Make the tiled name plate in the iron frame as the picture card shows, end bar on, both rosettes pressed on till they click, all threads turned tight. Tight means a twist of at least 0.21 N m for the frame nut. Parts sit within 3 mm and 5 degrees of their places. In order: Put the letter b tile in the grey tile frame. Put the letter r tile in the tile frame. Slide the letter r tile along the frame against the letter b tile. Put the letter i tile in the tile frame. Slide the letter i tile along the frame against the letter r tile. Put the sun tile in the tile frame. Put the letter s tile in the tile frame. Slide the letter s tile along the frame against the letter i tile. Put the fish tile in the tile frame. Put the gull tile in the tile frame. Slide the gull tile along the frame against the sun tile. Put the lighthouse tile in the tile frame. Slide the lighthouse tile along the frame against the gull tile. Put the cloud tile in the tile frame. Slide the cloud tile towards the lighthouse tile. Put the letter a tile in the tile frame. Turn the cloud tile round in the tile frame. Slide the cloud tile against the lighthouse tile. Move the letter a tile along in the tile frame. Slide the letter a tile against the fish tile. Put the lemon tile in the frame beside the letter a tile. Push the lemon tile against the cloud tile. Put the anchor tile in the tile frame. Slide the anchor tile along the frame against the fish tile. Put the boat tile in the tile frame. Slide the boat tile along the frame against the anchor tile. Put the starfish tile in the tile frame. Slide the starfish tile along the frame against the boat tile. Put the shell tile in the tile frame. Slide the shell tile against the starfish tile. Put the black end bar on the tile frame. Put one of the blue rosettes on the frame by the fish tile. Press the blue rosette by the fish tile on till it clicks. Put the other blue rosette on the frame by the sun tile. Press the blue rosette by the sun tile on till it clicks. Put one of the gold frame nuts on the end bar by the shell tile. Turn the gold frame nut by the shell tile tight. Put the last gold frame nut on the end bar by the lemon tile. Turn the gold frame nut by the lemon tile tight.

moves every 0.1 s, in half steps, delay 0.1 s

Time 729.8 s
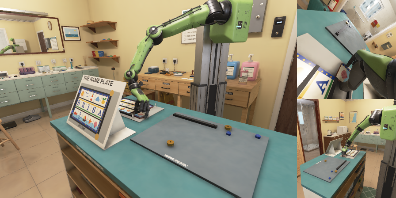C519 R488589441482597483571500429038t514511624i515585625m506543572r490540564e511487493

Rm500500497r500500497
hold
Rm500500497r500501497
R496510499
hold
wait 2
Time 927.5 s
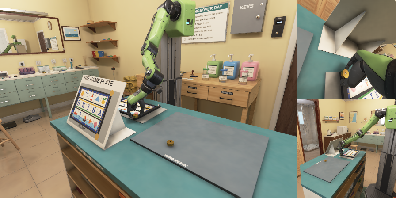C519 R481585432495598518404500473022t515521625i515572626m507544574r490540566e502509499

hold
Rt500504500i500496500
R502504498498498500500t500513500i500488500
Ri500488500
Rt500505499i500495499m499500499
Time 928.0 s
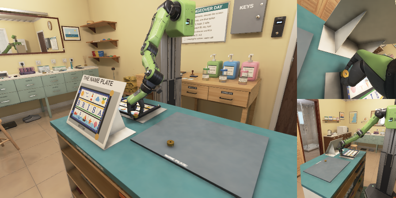C519 R481585432495598518404500473013t515527625i515565626m507544574r490540566e502509499

Rt501512496i502489496m500500497r500500498
R502506498500504500500t502522492i504480492r500500497
R502504498498522500500t502527490i504476490m500500497
R500504496496544500500m500500497r500500497
R500504496490570500500t503527490i504475490m500500497r500500497
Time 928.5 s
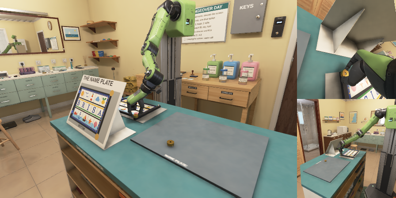C519 R481585432497599517402500482010t515528624i516563625m506544571r490540563e503509498

R500504498484586502500t504528490m500500497
R502504502472594509500t507528490m500500497r500500497
R504504500464592515500
R504504498462576519500t514526490i491478489m500500497r500501497
R502502500468554521500t518524491i491477488m500500497
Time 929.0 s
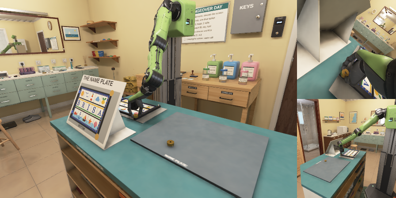C519 R482585433497600496417499555003t505534622i529559625m507544567r490541559e515501484

R500502500480530514500t520523491i492475487
R500502500492512506500t521524491i496474488m500501498r500501499
Ri501475489
Ri502477490r500501499
Ri504478491
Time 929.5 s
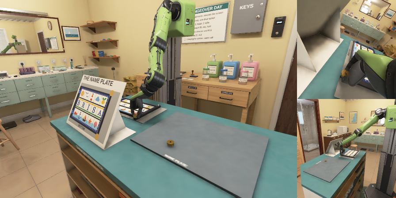C519 R481585433487598485428501570011t515528624i515563625m507545563r490542556e515502485

R502504496
Rt507516496i502486496
Rt500501500i500498500
Rt499498500i500501500
Rt500498500i500502500
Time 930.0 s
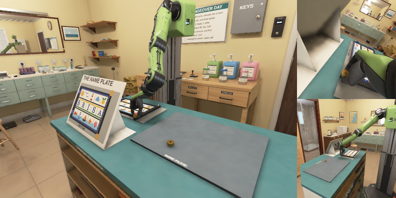C519 R481585433487598486428500569013t515527625i515565626m507545563r490543556e515503485

Rt501497499i500503499
Rt501493500i500506500m500500502r500499502
Rt500494500i500508500m500498504r500499505
Rt500497500i500504500m500498508r500497506
Rm500499507r500498506
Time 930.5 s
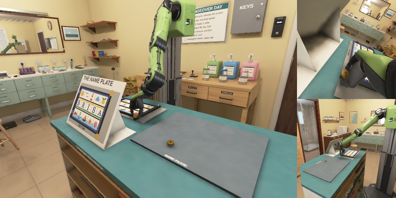C519 R482585433487598486428500570022t515521624i515571625m507545565r490542558e515502485

Rt500501500m500500506r500499505
hold
Rm500500502
Rr500500501
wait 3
R498504494510486494500
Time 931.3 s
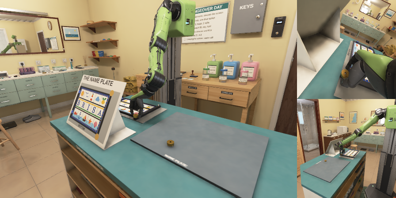C519 R482585433487598486428501570022t515521624i515572625m507543574r490540566e515502485

R496504492520470486500
R496504490530448481500
R496504488536428479500
R496506490534414485500
R498504490526412493500
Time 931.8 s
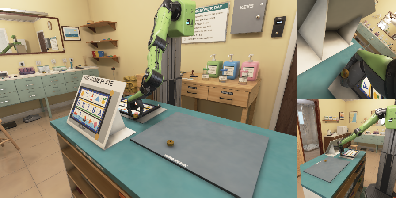C519 R481585432502600506406499534022t515521624i515572625m507543574r490540566e514501484

R502506496516424498500
R504504496510442500500
R506506496504466500500
hold
hold
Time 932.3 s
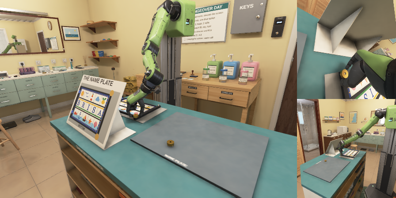C519 R481585432497598517401500483022t515521624i515572625m507543574r490540566e504508497

hold
hold
Rt500504500i500497500
R500504496t500505500i500496500
Rt500505500i500496500
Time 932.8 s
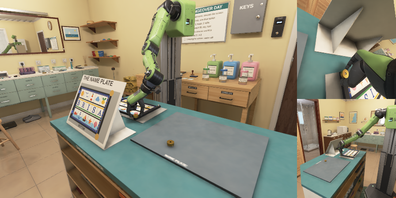C519 R481585432497598517401500483021t515522624i515572625m507543574r490540566e504509497

Rt500504500i500496500
R502506496t500504500i500496500
R502506496500506500500t500499500i500496500
R500506498496530500500i500496500
R500506498492558500500i500496500
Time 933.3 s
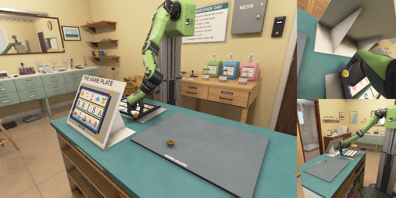C519 R481585432498599517401500487014t515526625i515565625m507543574r490540566e504508496

R502504498482582502500i500496500
R504504502474592507500t501510498i501494498
R506504506470584513500t502523494i503480493m500500498r500501498
R506504506472566515500t503534487i505469485m500500497r500500497
R504502502482536510500t504534486i506466483m500500497
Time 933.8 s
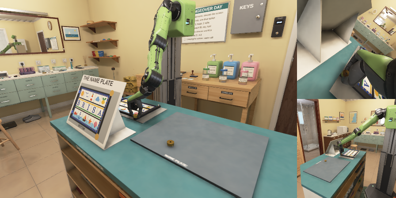C519 R481585432498600497416500554010t515529624i516564625m507543573r490540565e515500483

R502504500494514504500t505534485i506465483m500500497r500500497
Rt506534485m500500497r500500497
Rt507534485i505466483m500500497
Rt506527490i504474489
Rt502509498i501491497m500500501r500500501
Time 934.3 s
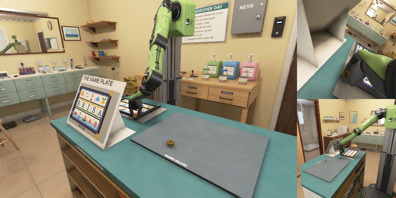C519 R481585432494600492422500563009t513529624i516563625m507543568r490540560e516499481

Rt500499500i501501500m500500502
Rt500498500i502502500
R502504498t500497500i501503500
Rt500496500i500503500
Rt501494500i499507500m500500502r500500502
Rt501496500i498505500m500500503r500500503
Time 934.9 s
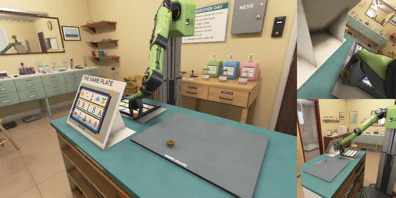C519 R482585433494600493422500562015t513525624i517567625m507543570r490540561e516499482

Rt501498500m500500504r500500504
hold
Rt501500500
hold
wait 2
R498504494508484496500
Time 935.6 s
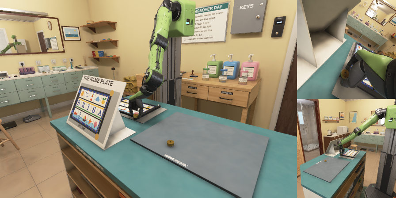C519 R481585433494600493422500562021t515521624i515572625m507543574r490540566e516499482

R498504492518464490500
R496506490526442487500
R498506490528428487500
R500506492522430493500
R502506494514444496500
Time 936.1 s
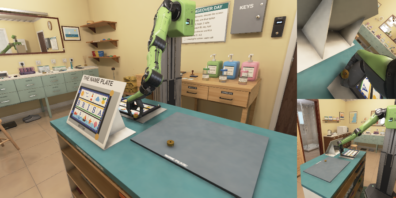C519 R481585432502600508405499530021t515521624i515572625m507543574r490540566e513502486

R502506496506470498500
R502506494502490500500
R502506494500498500500
hold
R502504496
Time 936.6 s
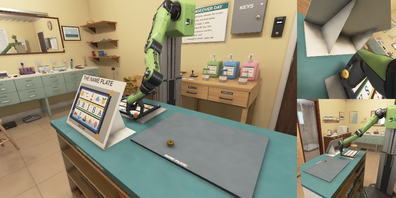C519 R481585432500599515400500504021t515521624i515572625m507543574r490540566e508506491

hold
hold
hold
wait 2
Rt500505500i500495500
hold
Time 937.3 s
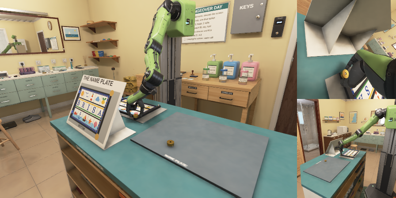C519 R481585432500599515400500504021t515521624i515572625m507543574r490540566e508506491

R502504494i500495500
Rt500504500i500495500
Rt500504500i500495500
R500506496500502500500t500499500i500495500
R500506498498514500500t501512497i502488496m499500499r500500499
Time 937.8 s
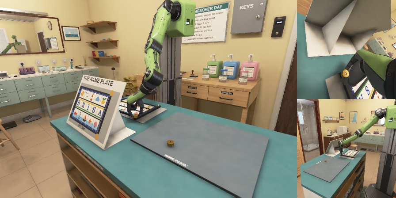C519 R481585432501599515400500504013t515526624i515566626m507543574r490540566e509506491

R500506498494530502500t503526491i504476490m500500497r500500497
R502504500484556504500t505537485i506467484
R504504502474576509500t506536485i506469485m500500497r500500497
R506504506472574513500t509537485i506468485m500500497r500500497
R506504508476558515500t509534485m500500497
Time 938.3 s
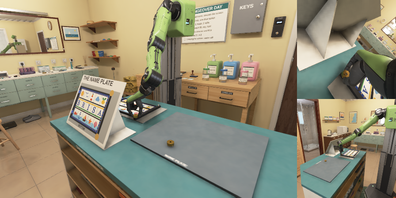C519 R481585431501600503408500539009t512529624i517563625m507543571r490540563e514501484

R506504508486532510500i505468484m500500497r500500497
hold
Rt511533485m500500497r500501497
R504504506502502500500
Rt512533485m500500497r500501498
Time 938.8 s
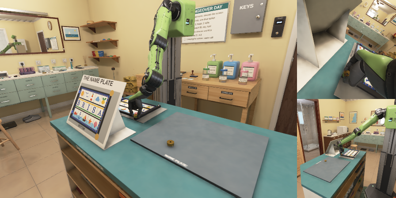C519 R481585431494599492421500561008t510530623i517562625m507543567r490540559e516500482

R504504504
Rt510526490i503475489m500501499r500501499
Rt502509498i500491498m500500501r500500501
Rt499499500i501501500
Rt498499500i501502500
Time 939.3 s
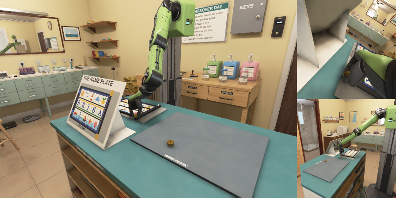C519 R481585432494600492421500562010t512529624i515563625m507544564r490542557e516499482

Rt499498500i501503500
Rt499497499i501503500
Rt502493500i500507500m500500504r500499504
Rt503495500i499506500m500500506r500499506
Rt503497501i498503500m500500506r500499506
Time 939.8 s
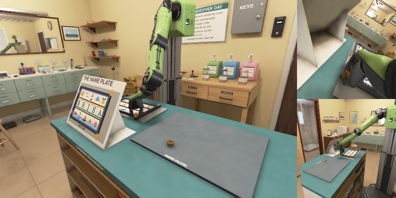C519 R482585432494600492422500562017t511524623i518568625m507543566r490541559e516499482

Ri498501500m500500505r500500504
Rt501500500
Rm500500502r500500502
Rt501500500
hold
Rm500500501
hold
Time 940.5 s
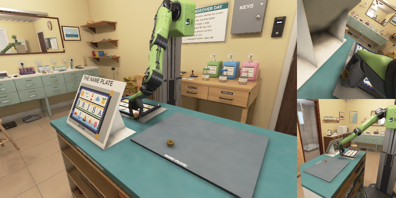C519 R482585432494600493422500562022t515521624i515572625m507543574r490540566e516499482

hold
R498492494502500502500t500497500i500503500
R498478494504500506500
R500464494506502508500
R504458496506502508500
R506468496502498508500
R512486498496496508500
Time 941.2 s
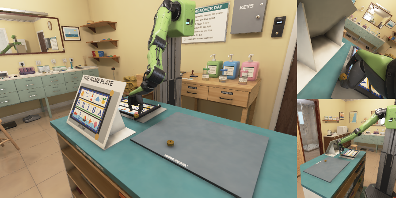C519 R481577432489599496422494563026t515518624i515575625m507543574r490540566e513501484

R520498504490492508500
R530502507484488508500
R538504519482486506500
R545502529482486504500
R551498543482486502500
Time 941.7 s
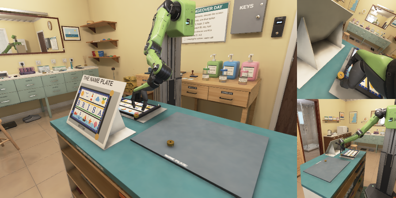C519 R487575434483598485418495557026t515518624i515575625m507543574r490540566e507509496

R555492551482488500500
R557488563482488496500
R558484573484488494500
R556480581486488492500
R552476579488490490500
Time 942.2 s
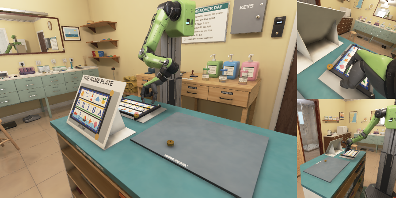C519 R500571448487594468412504547026t515518624i515575625m507543574r490540566e497516516

R539480563492492492500
R527488541494496494500
R516498520
hold
hold
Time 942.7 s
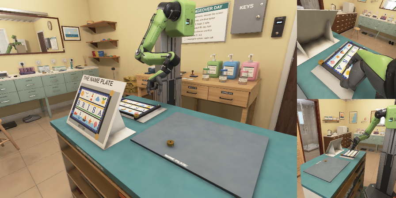C519 R507566462494592460410512542026t515518624i515575625m507543574r490540566e490516529

hold
hold
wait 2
R504504502
R504502504
hold
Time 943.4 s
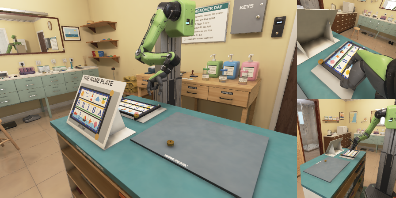C519 R508566462495592461410512542026t515518624i515575625m507543574r490540566e491517529

hold
hold
B500500501
B500500511
B500500529
R506504500 B500500548
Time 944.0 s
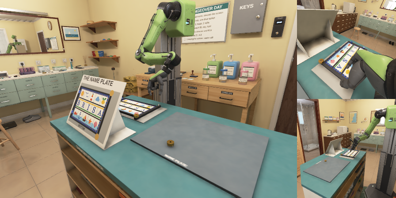C519 R510566462495592461409513540026t515518624i515575625m507543574r490540566e491517528

R508504498 B500500560
R508504498500498500500 B500500564
B500500560
R504504503500500500500 B500500549
B500500533
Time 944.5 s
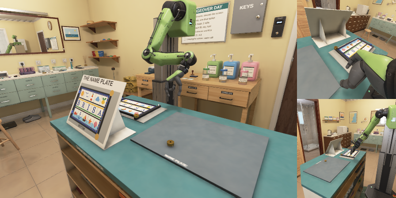C519 R534566454503592461403513522026t515518624i515575625m507543574r490540566e503517516

R502504502 B501500515
R500504502 B507500503
B517500498
B529500499
B540500501
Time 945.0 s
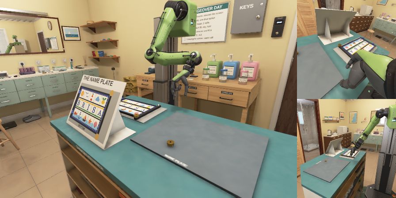C519 R544565451506592460402513516026t515518624i515575625m507543574r490540566e509517511

B550500502
B558500502
B564500502
B568500502
B570500501
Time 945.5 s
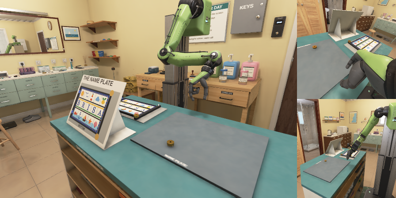C519 R566565432506592461402513516026t515518624i515575625m507543574r490540566e529517493

B569500501
B567500501
B562500501
B556500501
B547500501
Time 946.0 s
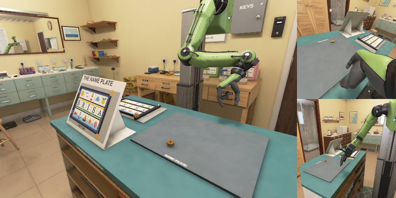C519 R592566409505592461402512516026t515518624i515575625m507543574r490540566e555517470

B537500501
B526500500
B514500500
hold
hold
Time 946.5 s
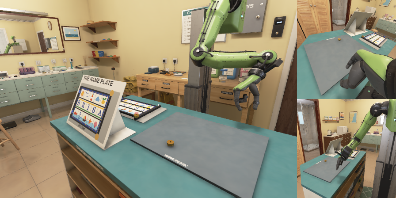C519 R604566399505592461402512515026t515518624i515575625m507543574r490540566e568517458

hold
hold
hold
hold
R503514503e500510498
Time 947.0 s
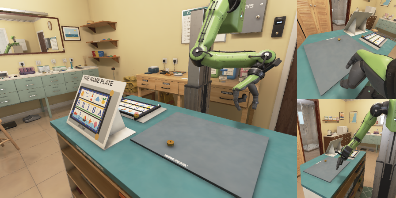C519 R603566399506592461402513515026t515518624i515575625m507543574r490540566e568517458

R501530502e500526498
R501548502e502540500
R504556501e502546500
R506558501e502548500
R506552501e502548499
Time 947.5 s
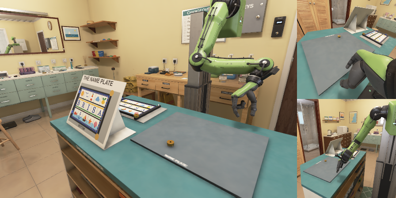C519 R603575399506592461402513515026t515518624i515575625m507543574r490540566e568524459

R504538501e501544496
R504518501
hold
hold
hold
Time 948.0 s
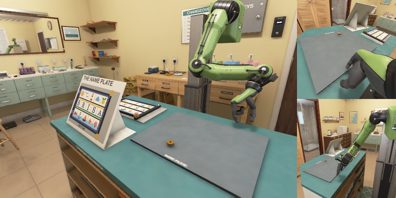C519 R603580399506592461402513515026t515518624i515575625m507543574r490540566e568532458

hold
R493504488497494503500
R479502468496488507500
R458498438493478513500
R439492414489468518500
R424484400490460524500
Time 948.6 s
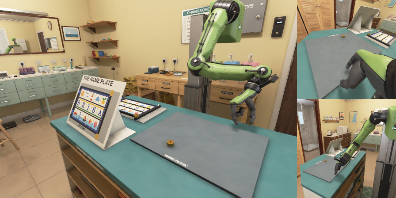C519 R598580393505591459401509507026t515518624i515575625m507543574r490540566e565528455

R418480394491456527500
R415480396494452531500
R410482399499448535500
R408486408503446536500
R410490417507446537500
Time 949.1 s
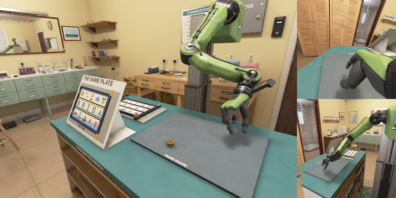C519 R576574366500590456407484467026t515518624i515575625m507543574r490540566e551510443

R415494429511446536500
R419496438515446537500
R424500452518446534500
R427502461521444532500
R430504474523446531500
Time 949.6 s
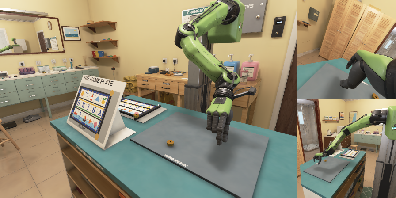C519 R554571348491593464441466426026t515518624i515575625m507543574r490540566e544491435

R432508485526448527500
R433512497527448523500
R434516508528450521500
R439518520527450517500
R443518529526452513500
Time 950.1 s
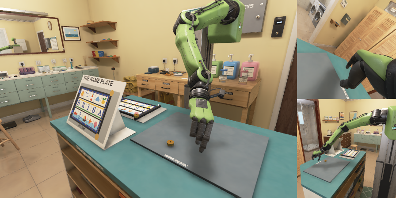C519 R536573346482596480490478403026t515518624i515575625m507543574r490540566e542482432

R448518540525452506500
R454520552524454502500
R459520562523454500500
R462516569519454497500
R464510577517456492500
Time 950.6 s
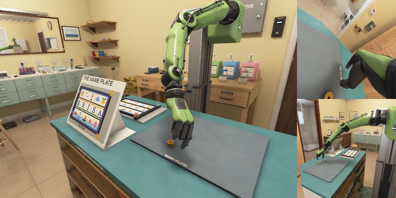C519 R523576359482598493533499406026t515518624i515575625m507543574r490540566e540482435

R468506578515462491500
R476504562510472492500
R486502540506480493500
R494504517
hold
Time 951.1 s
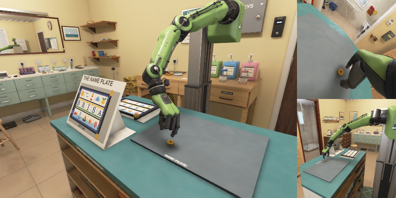C519 R516577376489599498560505420026t515518624i515575625m507543574r490540566e538485440

R497506497502500500500
hold
hold
R499504496
hold
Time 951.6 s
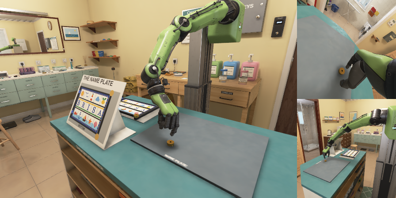C519 R516577377489599499561506421026t515518624i515575625m507543574r490540566e537485441

hold
hold
hold
R501514488496506499500
R507526481492510500500
R515534475489514501500
